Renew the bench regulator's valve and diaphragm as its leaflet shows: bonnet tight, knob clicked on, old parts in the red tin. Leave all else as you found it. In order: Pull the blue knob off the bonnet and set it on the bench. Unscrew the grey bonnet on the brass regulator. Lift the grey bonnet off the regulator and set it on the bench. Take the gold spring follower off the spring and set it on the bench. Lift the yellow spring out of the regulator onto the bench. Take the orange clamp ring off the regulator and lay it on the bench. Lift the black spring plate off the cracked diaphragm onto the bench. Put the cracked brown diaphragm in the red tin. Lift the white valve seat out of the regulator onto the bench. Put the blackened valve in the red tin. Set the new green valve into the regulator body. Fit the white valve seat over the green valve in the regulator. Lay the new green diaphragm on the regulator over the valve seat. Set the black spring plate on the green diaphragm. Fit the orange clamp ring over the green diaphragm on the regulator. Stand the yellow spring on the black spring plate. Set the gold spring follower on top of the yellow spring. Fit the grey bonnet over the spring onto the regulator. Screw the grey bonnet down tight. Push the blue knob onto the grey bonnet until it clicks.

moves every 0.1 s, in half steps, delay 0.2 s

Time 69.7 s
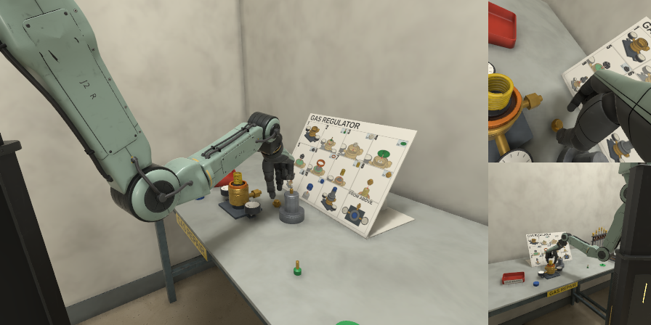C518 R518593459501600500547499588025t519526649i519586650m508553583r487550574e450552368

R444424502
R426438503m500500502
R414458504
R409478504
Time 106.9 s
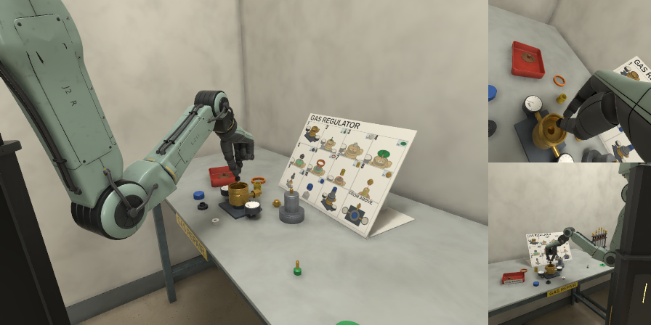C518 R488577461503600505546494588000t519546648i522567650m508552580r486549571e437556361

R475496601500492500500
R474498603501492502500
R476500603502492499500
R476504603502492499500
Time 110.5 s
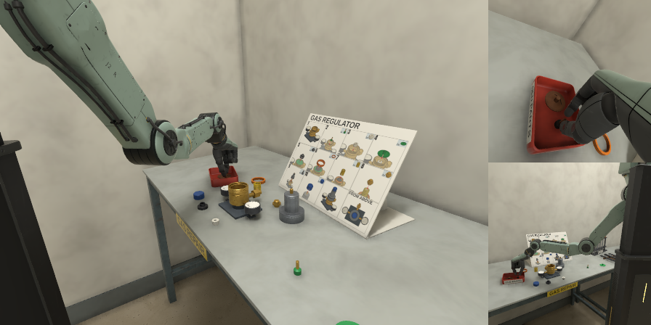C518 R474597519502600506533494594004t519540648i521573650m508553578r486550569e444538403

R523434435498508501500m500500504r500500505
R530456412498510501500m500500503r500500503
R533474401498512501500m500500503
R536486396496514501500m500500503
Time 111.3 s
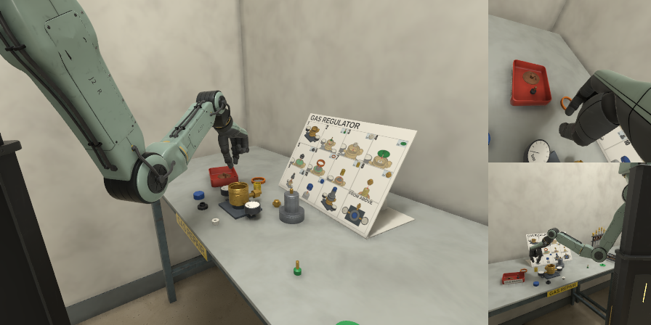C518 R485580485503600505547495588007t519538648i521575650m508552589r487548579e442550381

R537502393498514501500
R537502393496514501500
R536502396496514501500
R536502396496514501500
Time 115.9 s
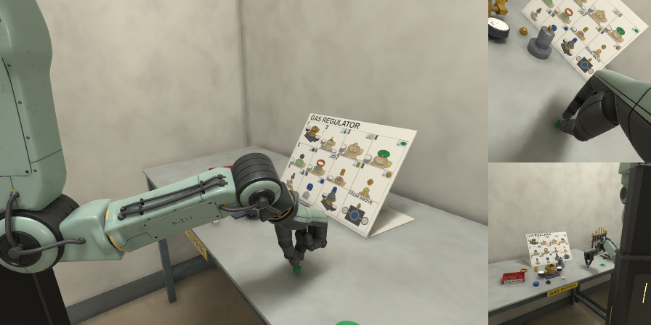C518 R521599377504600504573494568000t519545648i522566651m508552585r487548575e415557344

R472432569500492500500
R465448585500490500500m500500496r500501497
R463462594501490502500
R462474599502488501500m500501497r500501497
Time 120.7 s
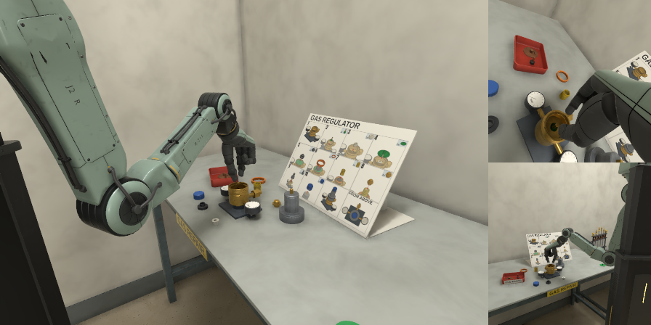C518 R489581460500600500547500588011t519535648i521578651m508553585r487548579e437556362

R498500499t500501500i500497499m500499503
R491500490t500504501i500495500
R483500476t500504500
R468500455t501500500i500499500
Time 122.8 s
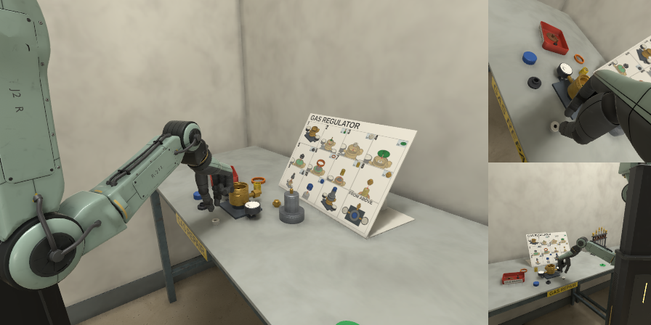C518 R471596436500600500547500588003t520540649i521572650m507552589r487548580e420557333

R500510500
R500508500
hold
hold
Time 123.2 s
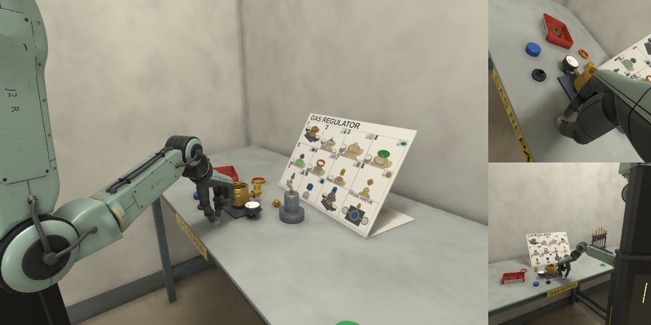C518 R471603436500600500547500588003t520540649i521572650m507552589r487548580e420557332

hold
R500500500t500503500i501496500
Rt500502499i500497499r500500499
Rt500505499i501494498m501500497r500500497
Rt500502500i500499500m501500500r500500499
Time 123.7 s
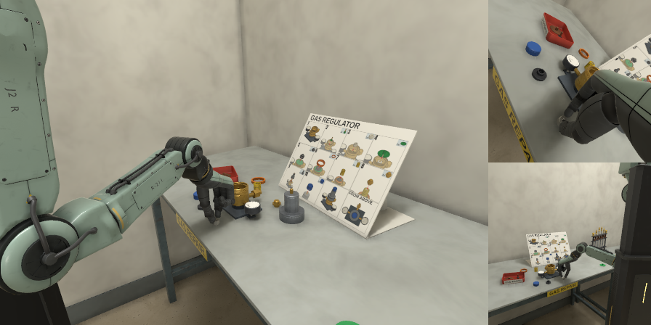C518 R471603436500600500547500588001t520541649i522570651m507552589r487548580e420557332

Rt500499500
R500502500t500502499i500498499m500500499r500500499
R500504500t500499500i500500501m499500501r500500501
Ri500500501
Rt500502500i500497499m500500499r500500499
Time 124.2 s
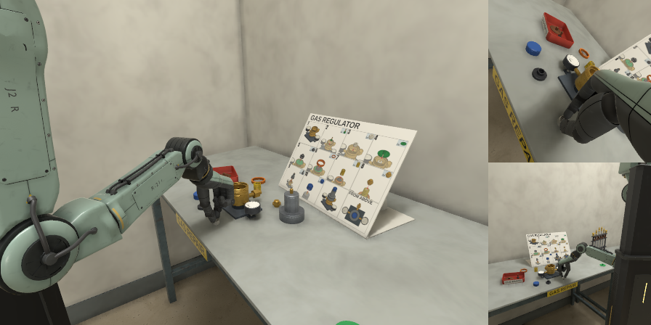C518 R471604436500600500547500588000t520544648i522566649m508552588r487548578e420557332

Rt500504499m500500496r500500496
hold
Rt500502500i500498500m500500496r500500496
Rt500504499i500496499m500500496r500501497
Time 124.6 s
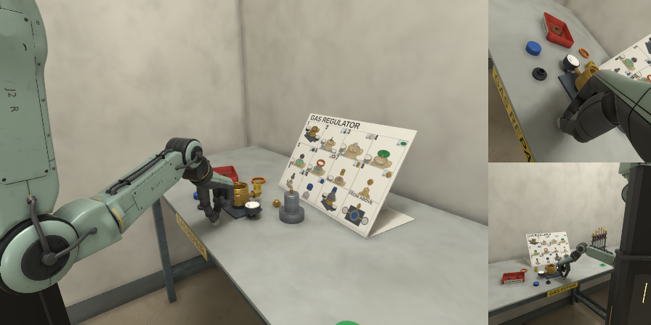C518 R471604436500600500547500588000t520545647i522564649m508552586r487548576e420557332

Rt501511497i502490496
R500502500t502518493i503482492m500500497r500501497
Rt502519493m501500496r500501497
Rr500501497
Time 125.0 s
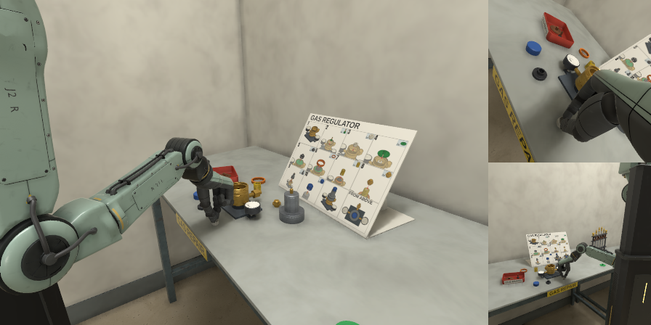C518 R471604436500600500547500588000t520545648i522563649m508552582r487549573e420556332

R500500500m500500497r500501497
R500498500m500501498
Rt502516494i503484493m500501498r500501498
R500496500t501510497i502491497m500501498
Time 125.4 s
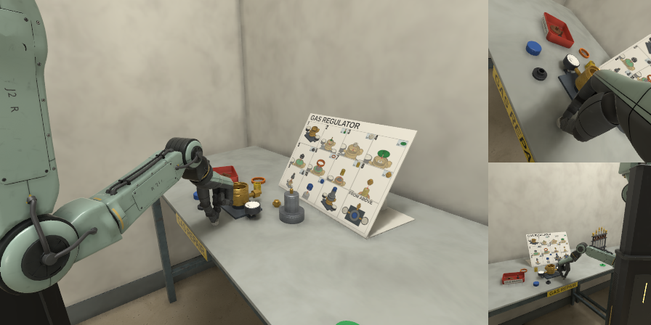C518 R471604436500600500547500588000t520546648i522563649m508552578r487551569e420557332

R500496500t500507498i501494498m500501498
R500496500
R500494500
R500490500
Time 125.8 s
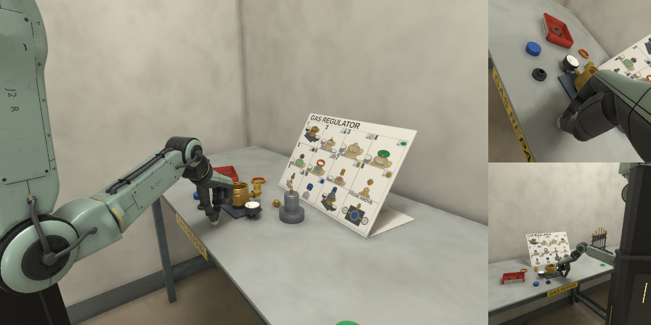C518 R471603436500600500547500588000t520546648i523563649m508554576r486552567e420557332

R500484500
R501476502
R504456505
R507436510
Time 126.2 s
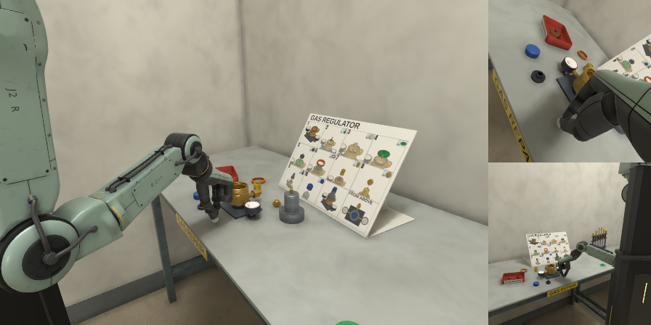C518 R471601436501600500547500588000t520546648i522563649m508554575r486552567e420557332

R517426524
R530428537t501509497i502491497
R540440553t501511496i502489496
R548458565t501507498i501493498
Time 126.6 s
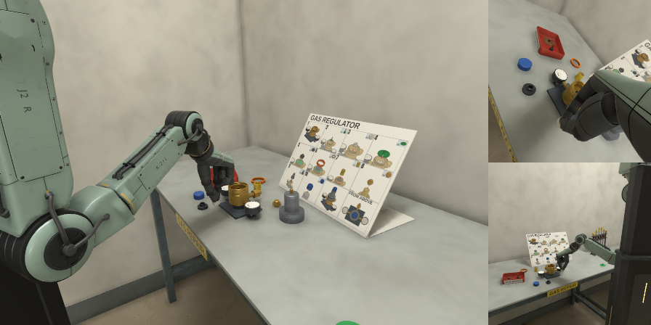C518 R473586439501600501547499588000t520546648i522563649m508554575r486552567e423557337

R552476570
R549490567i501493497
R538506551t501509497i502491496
R525518534t501511496i502489495
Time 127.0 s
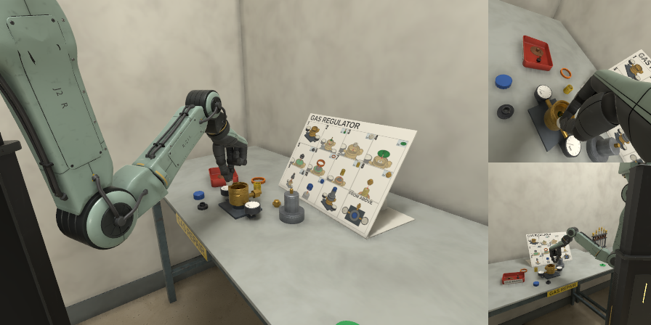C518 R483579452500600500547500588000t520546648i523563650m508554575r486552567e433557355

R511518516t501514495i502487495
R503512503t501516494i502485493
Rt501514495i502486494
R500502500t500507497i501493497
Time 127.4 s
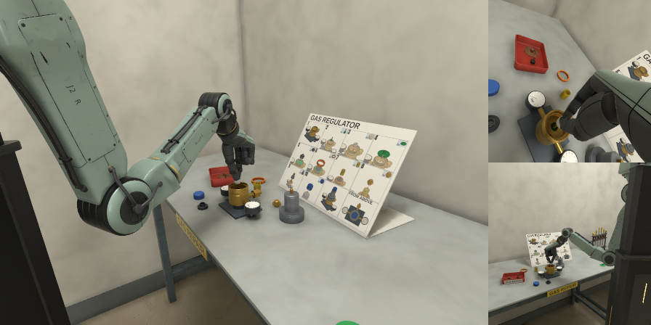C518 R489581460500600500547500588000t520546648i523563649m508554575r486552567e438556363

hold
Rt500507498
hold
R500502500
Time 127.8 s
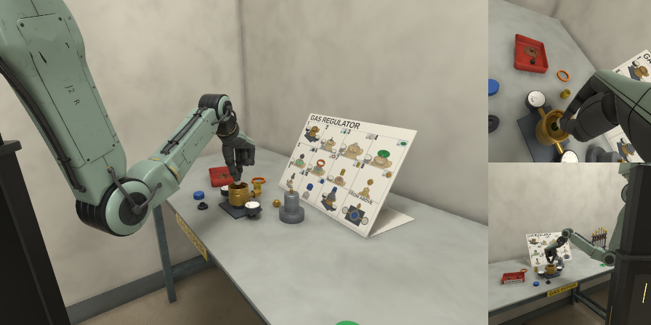C518 R489582460500600500547500588000t520545648i522563649m508554575r486552567e437556362

R501504502
R501508502
R500514500
R499520498
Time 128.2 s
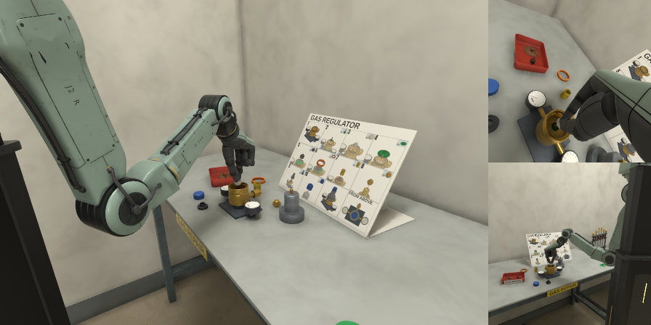C518 R489583460500600500547500588000t520545648i522563649m508554575r486552567e437556362

R499522498
R500522500
R500520500
R500512500
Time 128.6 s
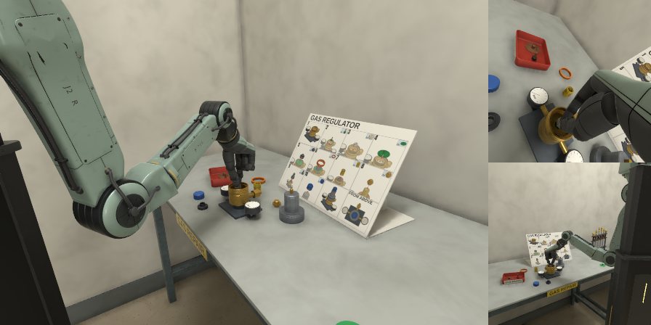C518 R489587460500600500547500588000t520545648i522563649m508554575r486552567e437556361

hold
hold
Ri501494498m500500501
Rt500504499i500497499m500500502r500499503
R500502500t500498500i499504500m500498509r500499506
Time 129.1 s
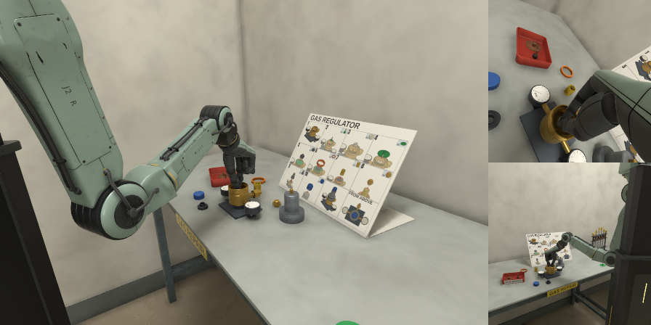C518 R489589460500600500547500588000t520546648i522563649m508554575r486552567e436556360

R500504500t500494501i499509501m500499508r500496509
R500506500t500493501i499509501r500497508
R500506500t500494501m500500503r500499506
Rm499500503
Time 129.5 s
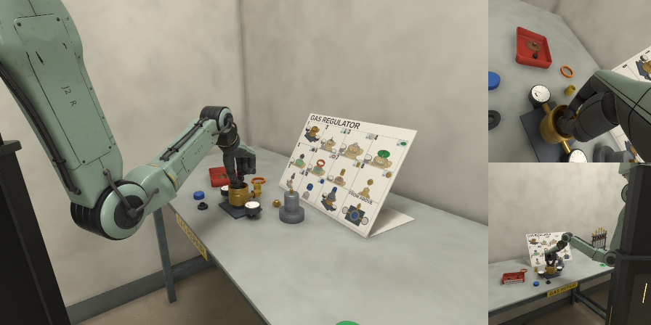C518 R489590460500600500547500588000t520543648i522569650m508553583r487548575e436556360

Rt500496500i499504501
Rm500500503
Ri499505501
R500504500m500500502
R500494500i499504501
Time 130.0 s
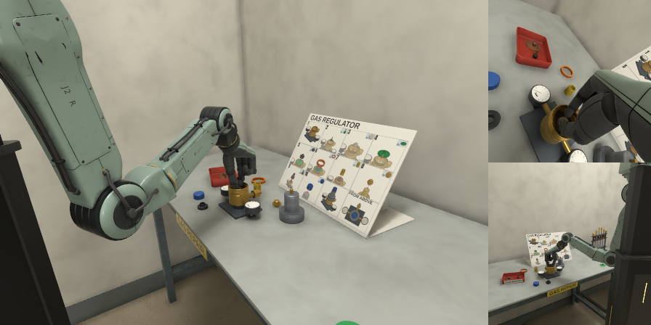C518 R489590460501600500547499588003t519539648i522570649m508553588r487548579e436556360

R500484500t500504500i500499500r500500499
R501468502t501508498i501493498m500500496r500500497
R500460500t501510497i502490497r500500496
R499466498t500497501i500504501m500500502r500500502
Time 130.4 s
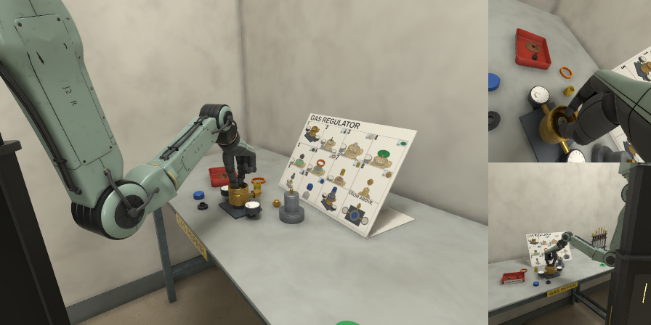C518 R489588460501600500547500588005t519539648i521572650m508553589r487548579e436556360

R499480496t499494502i499507502m500500503
R499490498r500500503
Rm500500501
hold
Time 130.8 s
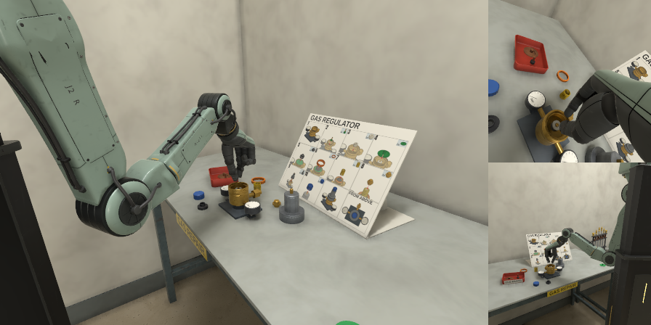C518 R489581460501600500547500588002t520541648i522571650m508553589r487548580e437556362

hold
R507500481500504500500t500496500i499504500
R515500458500510500500t500495500i499506500
R526500432500518500500i499505500
R534500411500524500500
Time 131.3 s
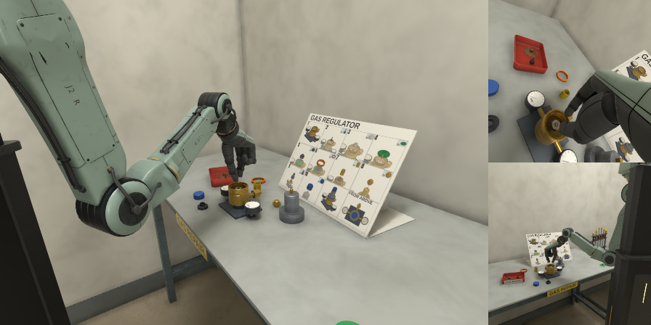C518 R489581458501600500548500588005t519539649i521573650m508553590r487548580e437556361

R538500401498526501500
R540500401498528501500
R540500401498528501500
R538502401498526501500
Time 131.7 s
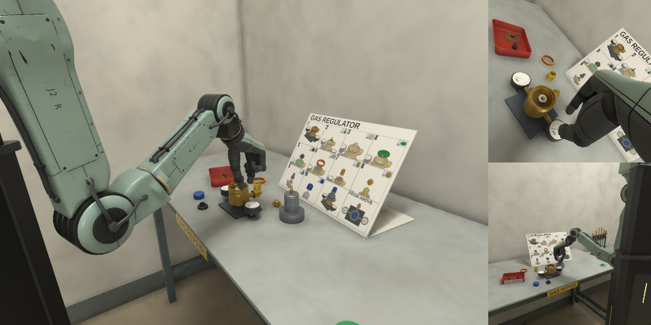C518 R496581441500600500562500579011t519535649i521578650m508553590r487548580e432557352

R538502401499526498500
R539500399499528498500
R539500399498528499500
R540500401498528501500
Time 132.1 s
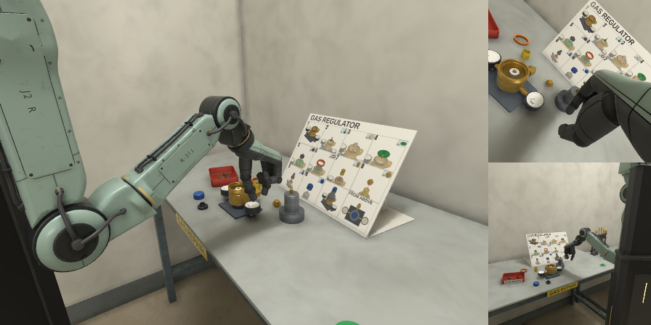C518 R505581419500600501576500565011t519535649i520578650m508553590r487548580e425558343

R540500401498526501500
R542500400498526499500
R542500400498528499500
R540502401498528499500
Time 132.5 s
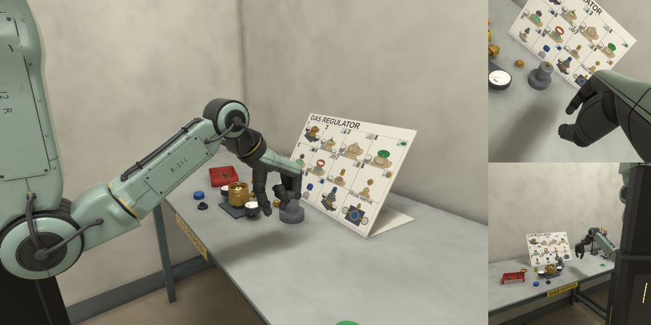C518 R513581397499600501588500548011t519535649i520578650m508553590r487548580e419557341

R540502401496528499500
R540500401496528501500
R541500398498526501500
R541502398498526499500
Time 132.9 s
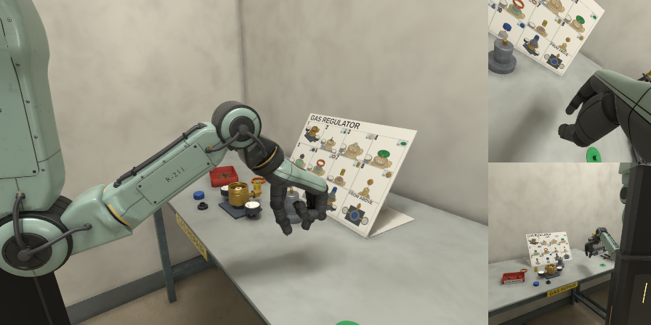C518 R522581375500600501596500528011t519535649i520578650m508553590r487548580e417557343

R542504400498528499500
R540510403498528499500
R535524415498524499500
R529538429498518499500
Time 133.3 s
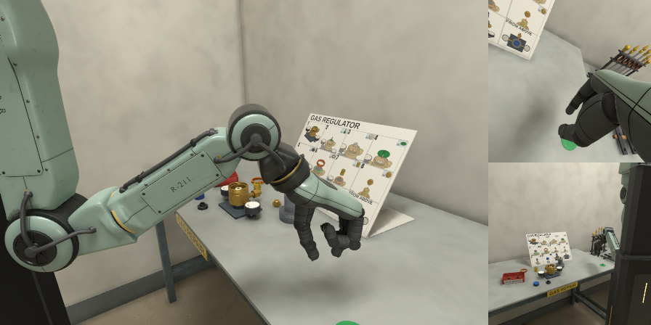C518 R531581353500600501600500508011t519535649i520578650m508553590r487548580e422558345

R518540455498512499500
R509532481
R503518497498502501500
hold
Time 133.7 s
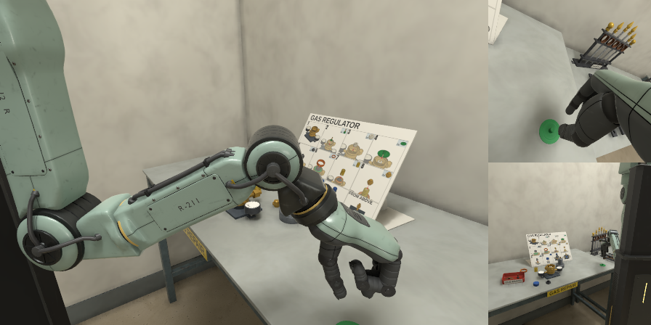C518 R537588338500600501600500494011t519535649i520578650m508553590r487548580e425558345

R500500500
hold
R500502500
R500512500
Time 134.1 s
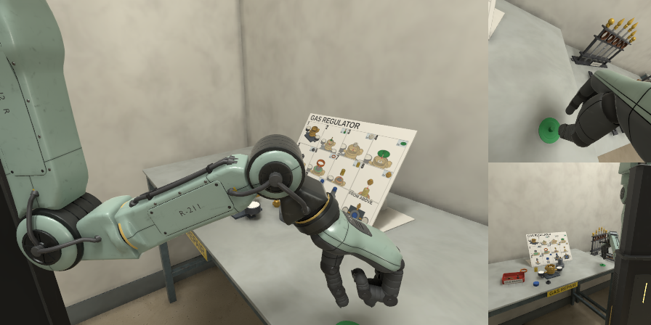C518 R537590337500600500600500493011t519535649i520578650m508553590r487548580e425558345

R498526501
R498544499
R498558499
R498558499
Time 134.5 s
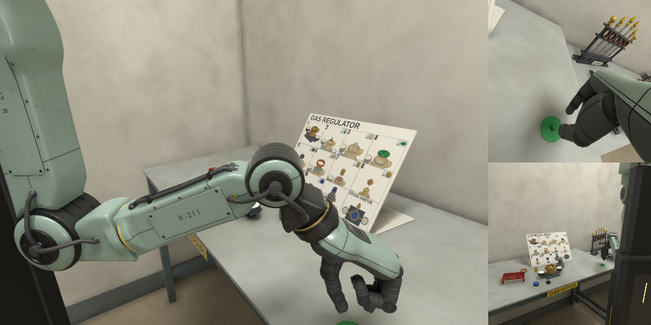C518 R537594337500600500600500493011t519535649i520578650m508553590r487548580e424558346

R498544501
R500524500
R500508500
hold
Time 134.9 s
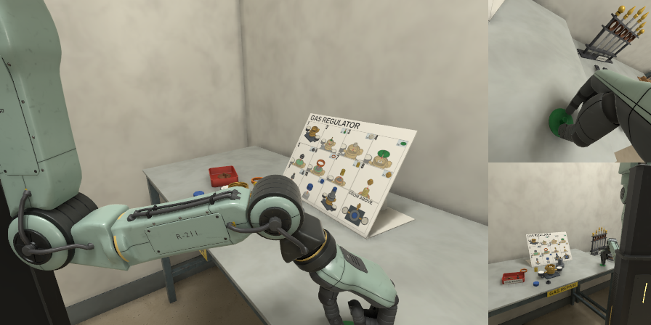C518 R536605337499600500600501493011t519535649i520578650m508553590r487548580e421558346

hold
Rt500504500i500497500
Rt500505500i500496500
Rt500505500i500496500
Rt500504500i500495500
Rt500504500i500495500
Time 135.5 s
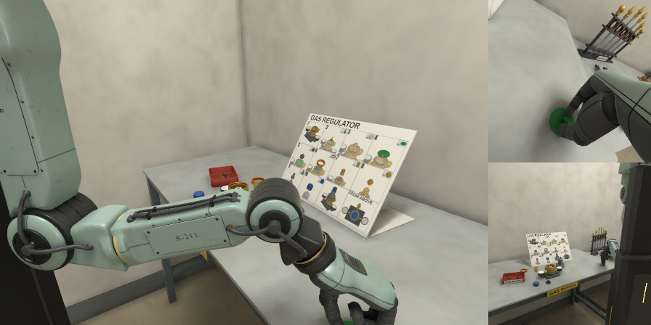C518 R536606337500600500600500493007t519538649i521575650m508553590r487548580e421557346

Rt500502499i500498499
Rt501507498i501493498m500500498r500500498
Rt501512496i502488496m500499496r500500496
Rt501514496i502486496
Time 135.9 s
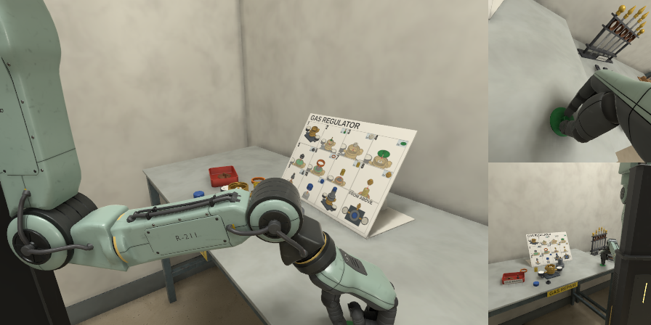C518 R536606337500600500600500493001t519542649i521571650m508553590r487548580e421557346

Rt501514496m500500496r500500496
R500494500m500500496r500500497
R500482500m500500496r500500497
R499460504500498500500t502513496i502487495m500500496r500501497
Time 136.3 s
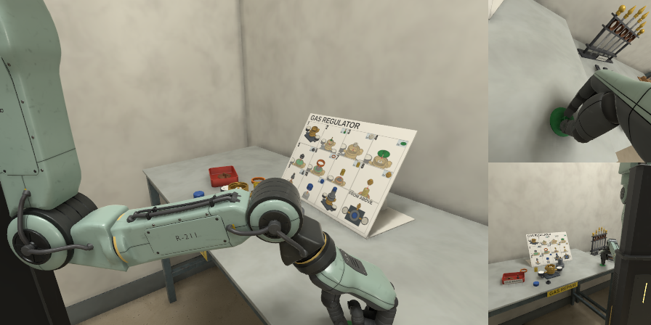C518 R536606337500600500600500493000t519543648i522569650m508552585r487548575e421557346

R496434514500496500500
R489422532500492500500i502488495m500500496r500501497
R478426554500486500500
R472438575500480500500i502487496m500500497r500501497
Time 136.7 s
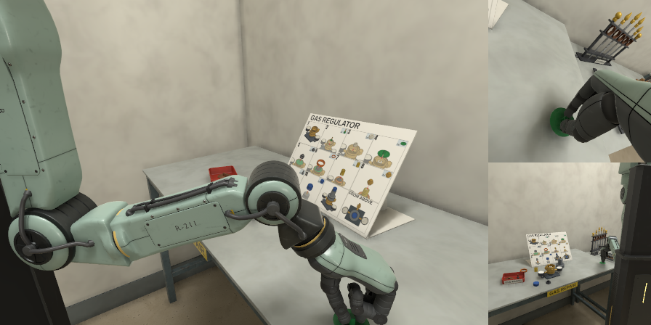C518 R536597338500600500600500495000t519544648i522569650m508553581r487549571e422558346

R467452587501476502500
R463466594501474502500m500501498r500501498
R462478597502474501500
R462484599502472501500
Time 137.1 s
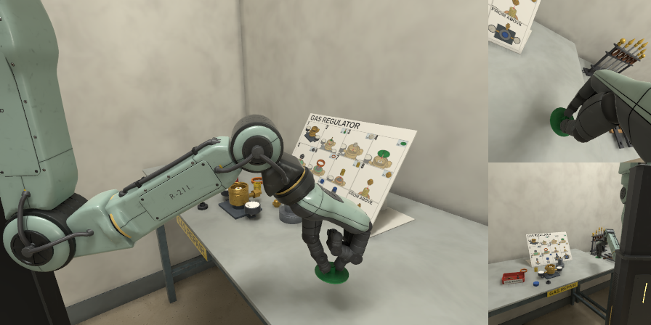C518 R530583353500600499600500508000t519544648i522569650m508553577r487550568e420557345

R462490599502472501500t503512496i502488496r500501500
R462496599502474501500i502489496
R462498599502474501500t503511497
R460500599502472501500
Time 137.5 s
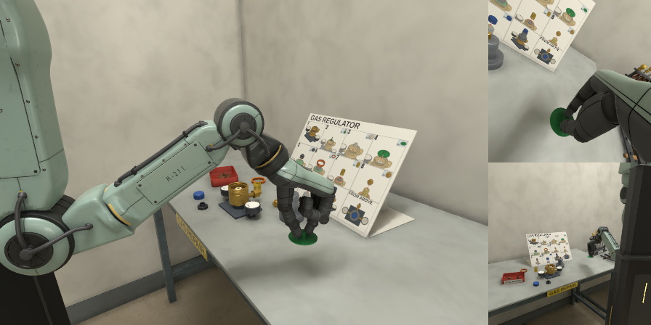C518 R522579374500600499596500528000t519544648i522569650m508554576r487551567e418557343

R461500601502472501500t502512496i502488496
R461500601502472501500t502514495i502488495
R463500601502472499500
R462502599502472499500i502487495
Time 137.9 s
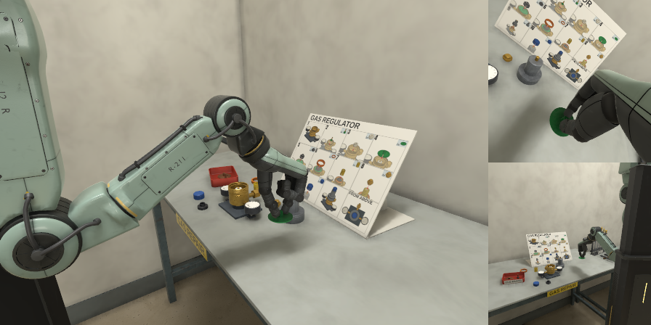C518 R513579396500600499589500546000t520543648i522569650m508554576r487552567e420557341

R460502599502472501500
R461500601502474501500t502512496
R463500601501474502500
R463500601501472502500
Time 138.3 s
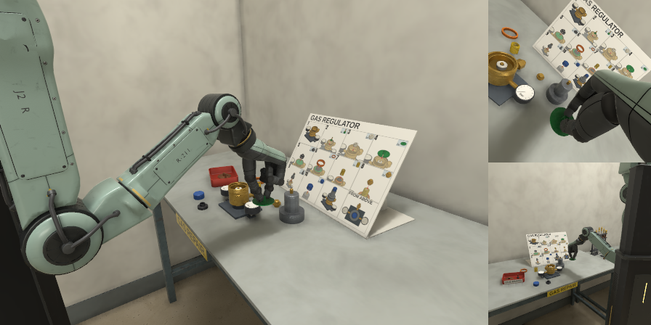C518 R506579415501600499579500562000t520544648i522570650m508554576r487552567e425558344

R461500601502472501500
R461500601502472501500
R462502599502472501500
R467508587502476501500
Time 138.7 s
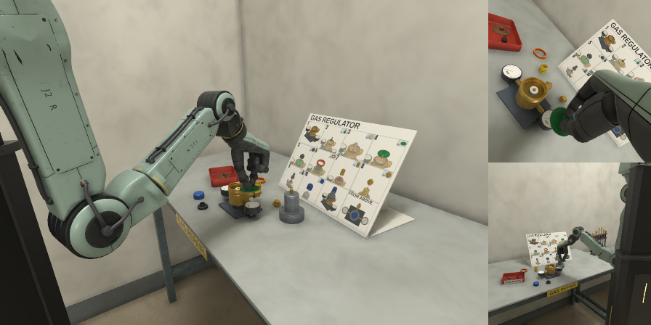C518 R497579439500600499563501578000t520544648i522570649m508554576r487552567e432557352

R474520568502482501500
R483522542502490499500
R492516517502496499500
R499508502
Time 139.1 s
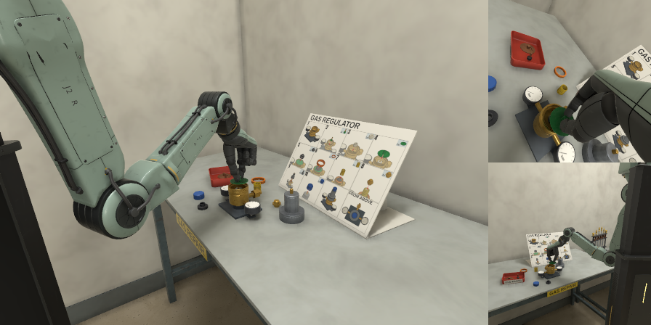C518 R489581458500600499549501587000t520544648i522570649m508554576r486552567e437556361

hold
hold
hold
R500502500
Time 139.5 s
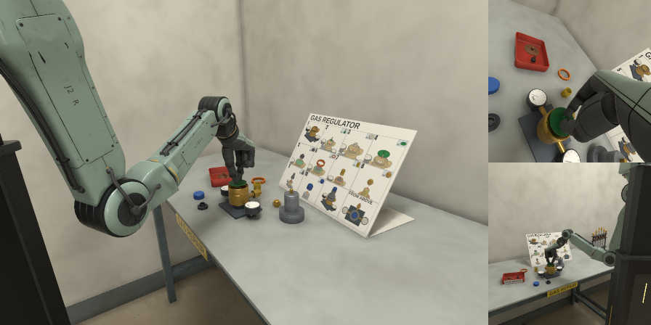C518 R489584460500600500547500588000t520544648i522570649m508554576r487552567e437556362

R501504498
R501508498
R500512500
R500512500
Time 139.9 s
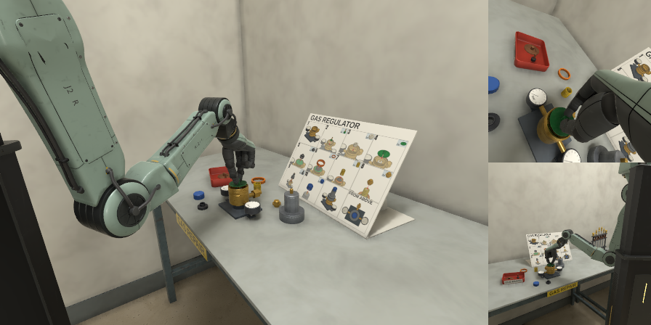C518 R489584460500600500547500588000t520544648i522570649m508554576r487552567e437556361

R500510500
R500506500
hold
hold
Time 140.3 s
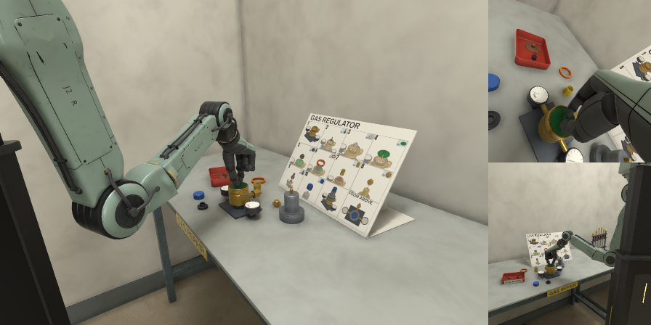C518 R489587460500600500547500588000t520544648i522569649m508554576r487552567e436556361

R500500500500498500500t502507498i501494498
Rt500501500i500499500
Rt500499500i500501500
hold
Rt500499500i500501500
